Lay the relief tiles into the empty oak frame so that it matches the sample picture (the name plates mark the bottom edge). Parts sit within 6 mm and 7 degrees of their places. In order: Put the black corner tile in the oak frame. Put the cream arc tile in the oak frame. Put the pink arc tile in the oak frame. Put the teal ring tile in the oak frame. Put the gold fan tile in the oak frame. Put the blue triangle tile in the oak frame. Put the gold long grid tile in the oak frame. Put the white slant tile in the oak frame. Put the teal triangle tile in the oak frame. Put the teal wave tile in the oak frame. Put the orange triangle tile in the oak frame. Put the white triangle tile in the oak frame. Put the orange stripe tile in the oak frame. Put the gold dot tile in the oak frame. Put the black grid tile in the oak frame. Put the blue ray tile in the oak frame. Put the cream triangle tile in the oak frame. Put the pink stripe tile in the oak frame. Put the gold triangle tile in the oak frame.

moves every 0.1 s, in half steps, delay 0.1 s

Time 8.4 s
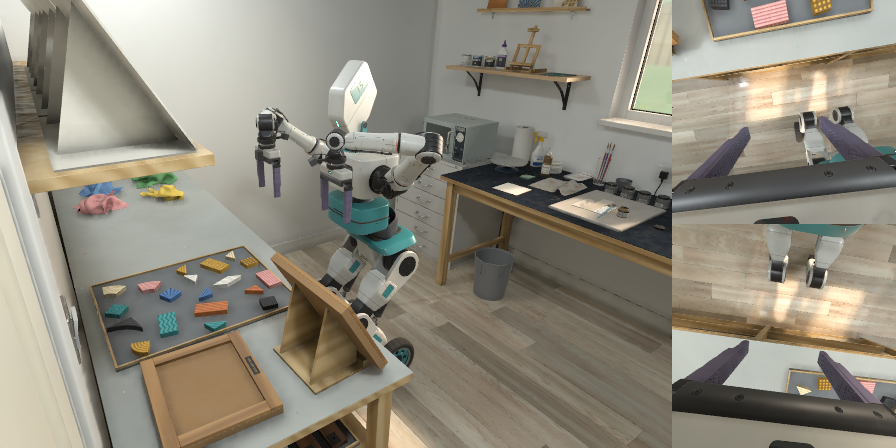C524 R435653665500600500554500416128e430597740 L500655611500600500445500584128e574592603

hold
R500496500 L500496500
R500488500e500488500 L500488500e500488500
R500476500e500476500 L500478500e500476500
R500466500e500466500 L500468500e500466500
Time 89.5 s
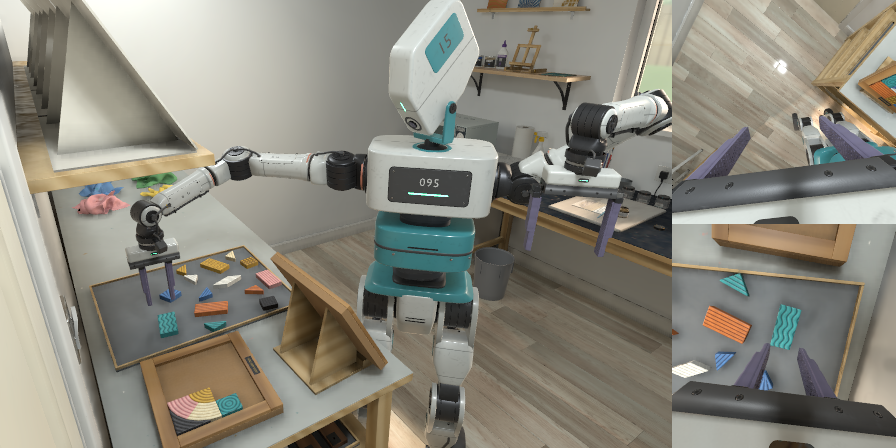C524 R376682520500600500414500449051e428596571 L618608458500600500402500519128e676545506

hold
R515504517500510500493
R530508537500522500500
R545510559500536500500
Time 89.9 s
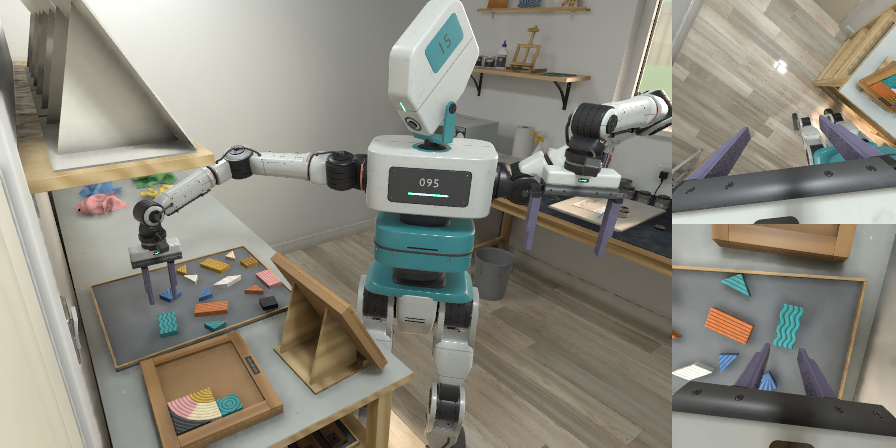C524 R378683523499600500411500454051e428595573 L618608458500600500402500519128e675545506

R556514573500546500500
R563516581498550499500
R563516581498550499500e541476577
R556516571500544497500e540486565
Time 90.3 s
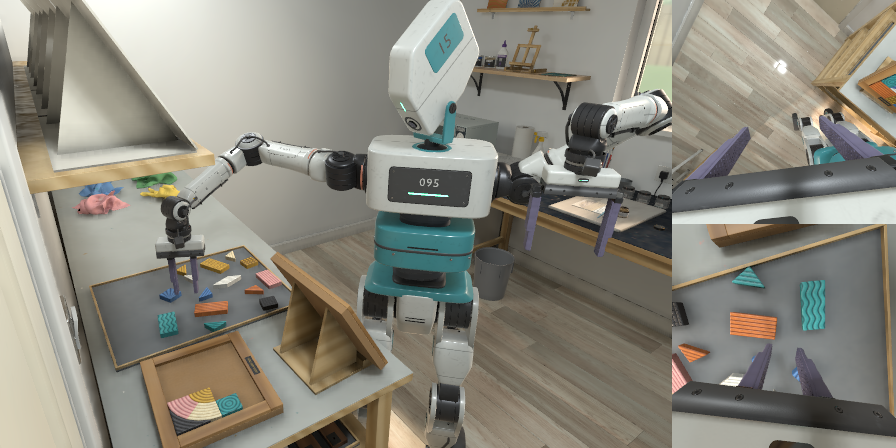C524 R390686539498600500401499487044e435590589 L618608458500600500402500519128e675545506

R545516556500534497500
R531516541500524497500
R520516526501516498500
R510514513500508500500
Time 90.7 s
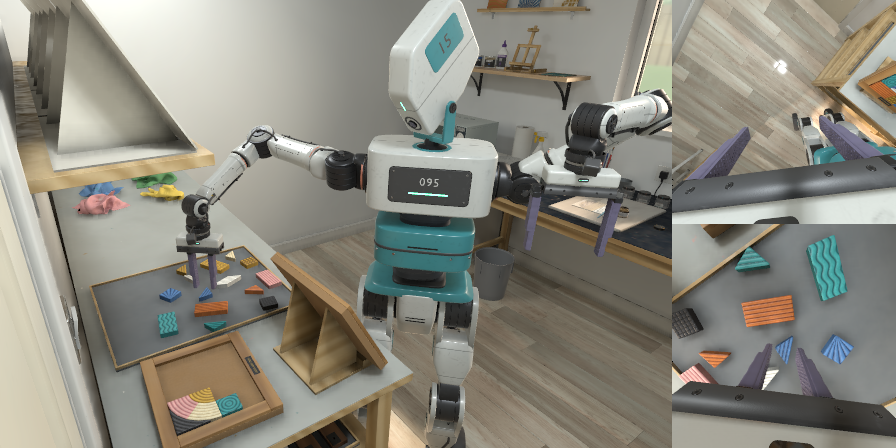C524 R399690550499600500401499511044e442587600 L618608458500600500402500519128e675545506

R503512505
R502508501
hold
hold
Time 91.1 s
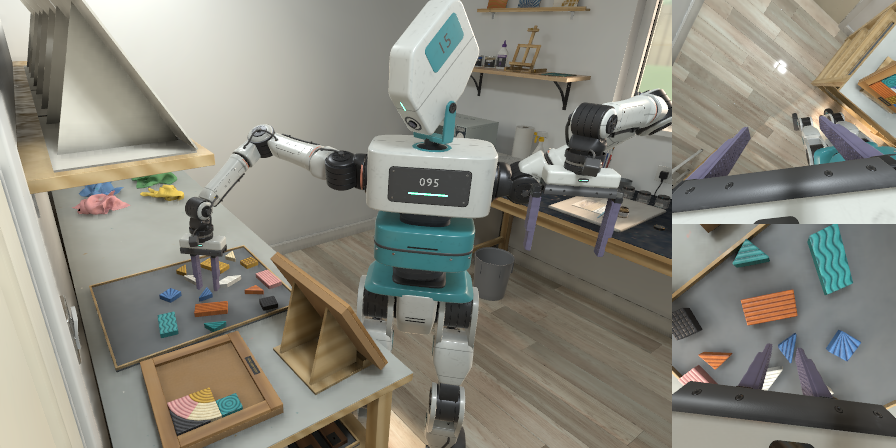C524 R400692551499600500401499513044e443586601 L618608458500600500402500519128e676545506

hold
R496506499501502498500
R493510497
R494514498
R500516500
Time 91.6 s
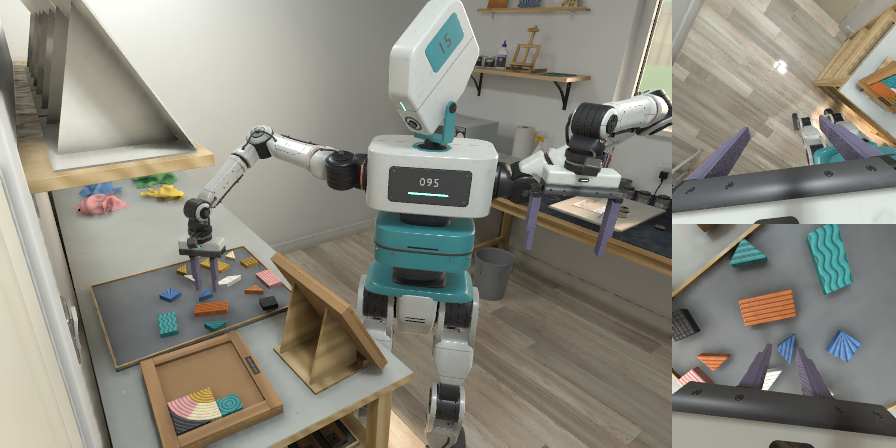C524 R399693551500600501401500514044e441587600 L618608458500600500402500519128e676545506

R500516500
R500512500
hold
hold
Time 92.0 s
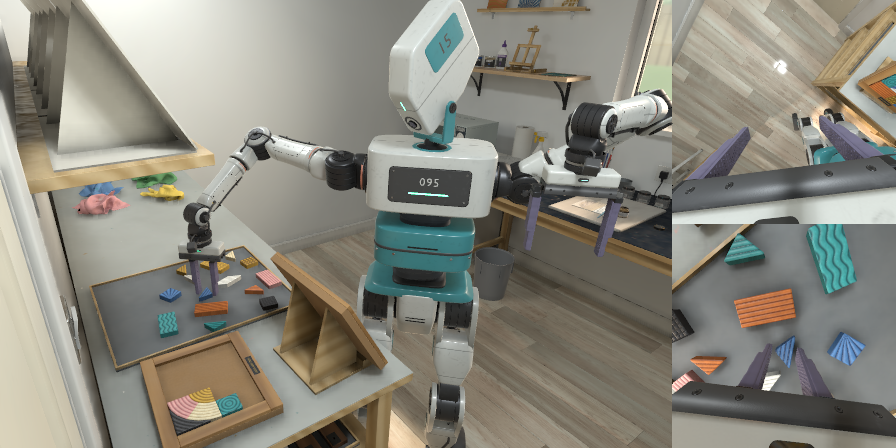C524 R399696551500600501401500514044e440588598 L618608458500600500402500519128e676545506

R500500500500500500477
hold
hold
hold
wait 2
